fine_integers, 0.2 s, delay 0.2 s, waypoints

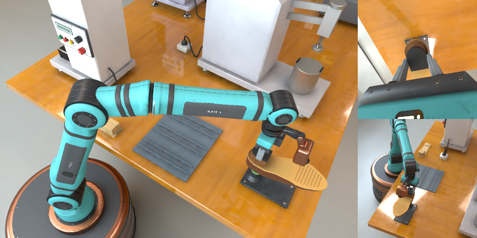R 817 185 180, 1 0 -100, 33 94 0, 47. Base. Camera 662 -421 1001, -15 63 -76, 97 25 1
81720,18459,18037,5269,30894,50,4732,0,0,0

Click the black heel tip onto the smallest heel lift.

81677,18419,18071,5201,30982,28,7996,95,-38,0
